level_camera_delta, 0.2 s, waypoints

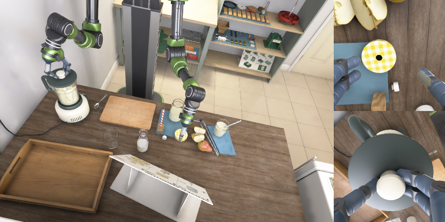R -424 711 745, 0 100 0, 63 0 78, 22, tips 0 -20 144, 12 18 145, -12 20 145. L 203 916 604, 0 100 -2, -31 -2 -95, 83, tips 0 51 146, 12 -49 146, -12 -49 147. Base. Camera 1010, 10 78 62, 99 -12 0

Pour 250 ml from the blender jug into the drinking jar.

R500501500500500500485t500532483i500476490m500475490 L505507507503495501501t500500500i500500500m500499500 B500500500
